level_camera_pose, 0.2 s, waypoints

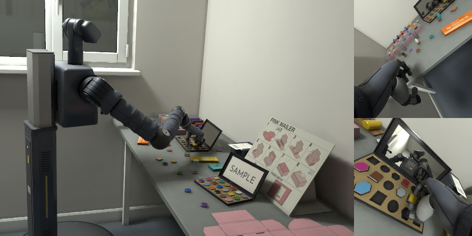R 138 650 1982, 4 100 0, 96 -4 27, 11, tips 19 27 107, 18 64 108, 6 43 70, -10 41 62, -21 39 56. L -362 579 2271, 2 100 4, -97 3 -25, 22, tips 16 -21 106, 17 -72 108, 6 -43 74, -9 -40 66, -21 -39 59. Base. Camera 659, 2 24 97, 100 -6 0
R535663745504600500596496527011t500500500i500500500m500500500r500500500l500500500 L409645818502600504403503475022t500500500i500500500m500500500r500500500l500500500 B500500500

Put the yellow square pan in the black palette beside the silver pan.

R535662745504600500596496527017t499495501i500504500m500500501 Ll499500499
